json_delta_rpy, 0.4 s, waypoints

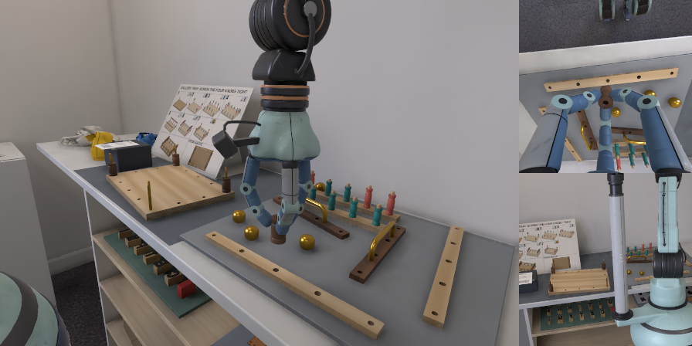R 322 -124 103, 0 -1 -100, 58 81 -1, 16, tips 0 -16 146, 14 8 146, -14 8 146. Base. Camera 33 -362 284, 69 66 -30, 70 -71 3

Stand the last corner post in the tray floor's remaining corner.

{"arm": {"position": {"x": -17.3, "y": 148.2, "z": 16.5}, "rotation": {"roll": 0.6, "pitch": 0.1, "yaw": 0.0}, "grip": 0.01, "thumb": {"thumb_x": 0.0, "thumb_y": 10.2, "thumb_z": -4.4}, "index": {"index_x": -12.3, "index_y": -8.4, "index_z": -7.0}, "middle": {"middle_x": 13.1, "middle_y": -7.4, "middle_z": -7.3}}, "base": {"forward": -0.2, "left": -0.2, "turn_left": 0.0}}
